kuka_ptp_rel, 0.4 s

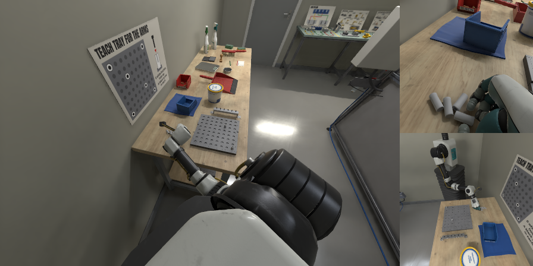R joints 8 2 93 -20 -62 73, 529 -291 901, 41 24 -88, 51 -86 0, 12, tips 17 28 106, 17 65 108, 7 44 74, -10 40 66, -21 39 60. Torso joints 444. Base. Head -43 50. Camera 48 -56 1542, 47 -43 -77, -68 -74 0

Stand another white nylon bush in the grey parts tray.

PTP_REL {A1 -0.15, A2 0.05, A3 -0.77, A4 -0.12, A5 0.85, A6 0.37}
GRIP(11.8)
